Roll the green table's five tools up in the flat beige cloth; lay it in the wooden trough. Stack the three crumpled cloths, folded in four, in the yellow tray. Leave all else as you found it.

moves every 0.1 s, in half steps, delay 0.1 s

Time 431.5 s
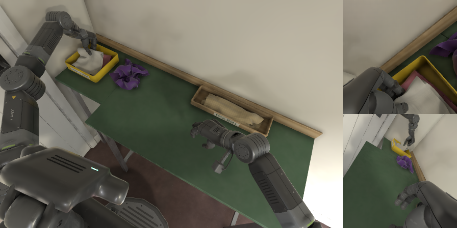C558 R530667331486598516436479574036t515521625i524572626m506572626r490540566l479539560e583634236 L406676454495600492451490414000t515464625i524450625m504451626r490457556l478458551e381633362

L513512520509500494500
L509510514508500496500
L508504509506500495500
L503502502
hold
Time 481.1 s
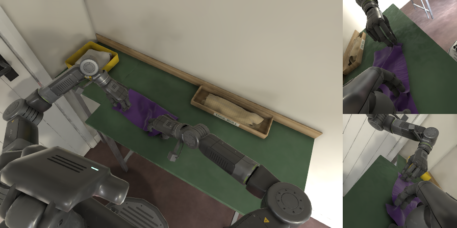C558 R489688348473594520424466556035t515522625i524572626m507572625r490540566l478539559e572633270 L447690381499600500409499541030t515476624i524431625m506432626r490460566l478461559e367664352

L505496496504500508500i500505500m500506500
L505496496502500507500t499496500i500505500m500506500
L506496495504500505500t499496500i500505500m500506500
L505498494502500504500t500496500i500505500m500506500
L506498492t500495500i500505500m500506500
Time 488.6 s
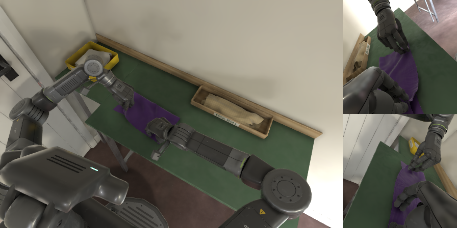C558 R487690344493599507432490572028t515525624i524568625m507568625r490540566l478539560e566619276 L455685377503600498408504539000t514464626i523450626m504452626r490457556l478458551e371665354

R498504499490502490500
R501504498493502492500t500496501
Rt500497501e488488509
R502502497498500499500
R502502497498500499500t500498500
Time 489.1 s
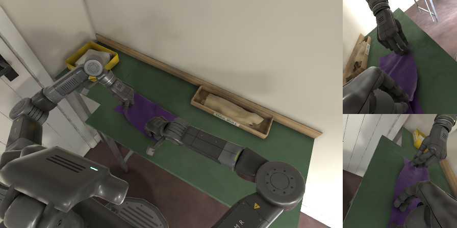C558 R487690344498600503432497574030t515523625i524568625m507568625r490540566l478539560e563617279 L455685377503600498408504539000t514464626i523450626m504452626r490457556l478458551e371664354

hold
Rt500499500
Rt500503500i500497500m500498500
Rt500506500i500495500m500496500
R501502498m500495500
Rt500507499i500495500m500495500
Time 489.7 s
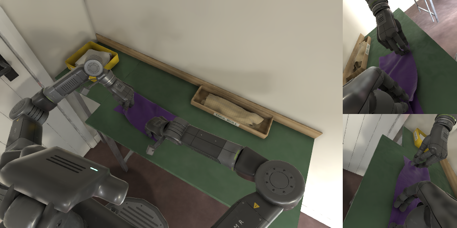C558 R487690344499600502432498574026t515525625i524566625m507567625r490540566l478539560e562616279 L455685377503600498408504539000t514464626i523450626m504452626r490457556l478458551e371664354

Rt500506500i500495500m500495500
Ri500495500m500495500
Rt500504500i500495500m500495500
R500502497t500506500i500495500m500495500
Rt501506500i500495500m500495500
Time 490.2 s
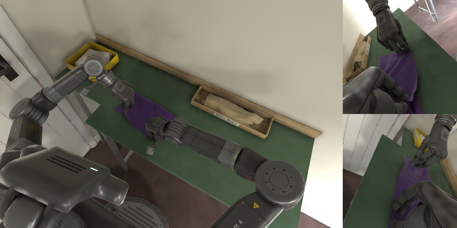C558 R487690344499600502432498574011t515532625i524558626m507558625r490540566l478539560e562616279 L455685377503600498408504539000t514464626i523450626m504452626r490457556l478458551e371664354

Rt501506500i500494500m500495500
Rt501506500i500494500m500495500
Rt500507499i500494499m500494499
Rt500509499i499494498m500494499
Rt501504499m499493499
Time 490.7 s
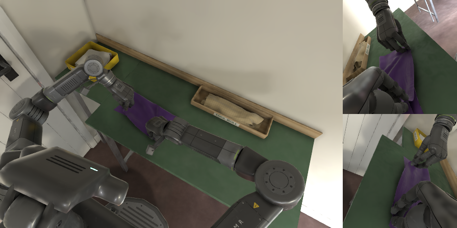C558 R487690344498600502432497574001t514536626i525552626m507553626r490540566l478539560e562616279 L455685377503600498408504539000t514464626i523450626m504452626r490457556l478458551e371664354

Rt502511497m499496498r500500499l501500499
Rt503517494i497492497m499493496r500500497l501500497
Rt503523491i496489496m499491494
R501502498r500500497
R500502500i497490496r500500497l501500497
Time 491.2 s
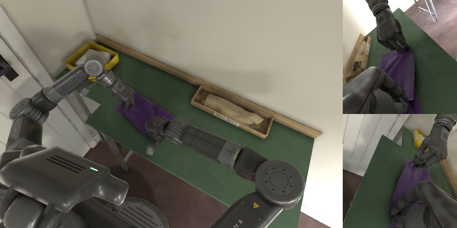C558 R487690345498600502432497574000t513538625i523550626m507552626r490540563l479539557e562616279 L455685377503600498408504539000t514464626i524450626m504452626r490457556l478458551e371664354

R500502500
R498502499r500500497
R497502500r500500497l500500498
R497502500l500500498
R497502500r500501497l500501498
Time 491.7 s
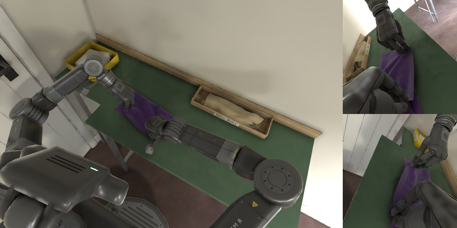C558 R486690345498600502432497574000t513538625i524549625m507552626r490540559l479539553e562616280 L455685377503600498408504539000t514464626i524450626m504452626r490457556l478458551e371664354

hold
R497502500l500501499
Rr499501499l500501499
hold
R498502499r500501499l500501499
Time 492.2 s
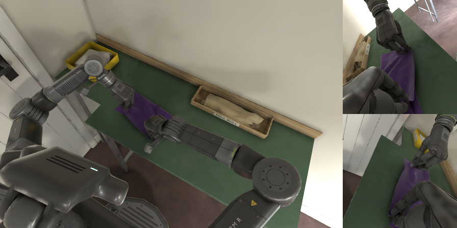C558 R486690346499600502432498574000t513538625i524549625m507552626r490541557l479541552e561616281 L455685377503600498408504539000t514464626i524450626m504452626r490457556l478458551e371664354

Rr500502499l500501499
hold
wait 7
R501494498 L500496500
R503486500502498501500 L500494500
R505476504 L500490503
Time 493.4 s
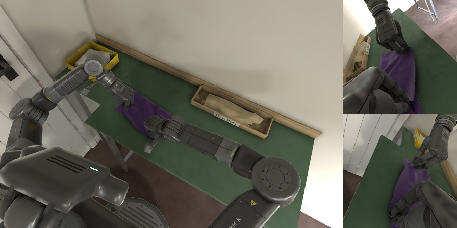C558 R486690346499600502432498574000t512540624i524549625m507549624r490543556l478542551e561616281 L455685378503600498408504539000t514464626i524450626m504452626r490457556l478458551e371664354

R506470505502496501500m499494497 L499488504501500498500
R508468509503494502500 L500486507500500497500
R511470511503494502500t504518493 L500484510
R513474515502494504500 L504482511500498497500
R513476515502494504500 L504484511500498497500
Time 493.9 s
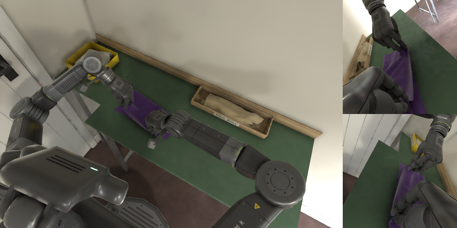C558 R487684348497600504430495571000t512542624i524549625m507550625r490543556l478542551e563616279 L455683379505600498408505539000t514464626i524450626m504452626r490457556l478458551e372664354

R510482510 L502488507
R506486505502498501500 L502490504498500499500
hold
R503496500
hold
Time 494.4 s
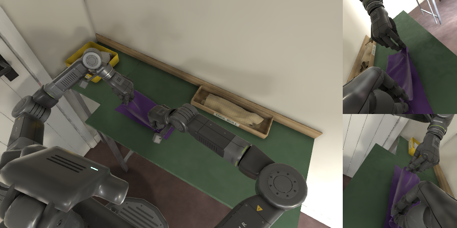C558 R489680351495600505428493569000t512542624i524549625m507550625r490543556l478542551e564618279 L455680382506600497408507538000t514464626i524450626m504452626r490457556l478458551e373663355

hold
hold
R505494504502500501500 L502492504501498498500
R510488513 L506486509500498497500
R517482523503502502500 L511480519498496496500
R521478529505502504500e503506500 L514476521499496494500
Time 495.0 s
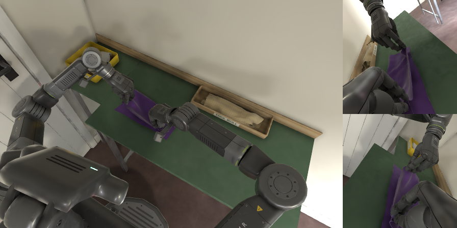C558 R490678354494600505428492569000t512542624i524549625m507550625r490543556l478542551e564619279 L456679383508600497408508537000t514464626i524450626m504452626r490457556l478458551e375663356

R524474531506502505500e502508501 L516474525499494494500
R524472534506502505500e502510501 L516472525498494493500
R523472533505502504500e499510504 L515472527498494493500
R524476531504504505500e498510506 L513476525499496494500
R524476534504504505500 L517478528499494494500
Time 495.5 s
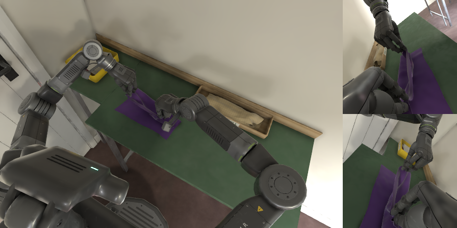C558 R496673362491599510430487570000t512542624i524549625m507550625r490543556l478542551e564621279 L460673390513599495407514533000t514464626i524450626m504452626r490457556l478458551e380661359

R526476535505502504500 L518476529499494494500
R524480534505502504500 L519480527499492494500
R526480535505502504500 L520480530498492496500
R526482535505502504500 L520480530498492496500
R523482535505502504500 L520480530501492496500
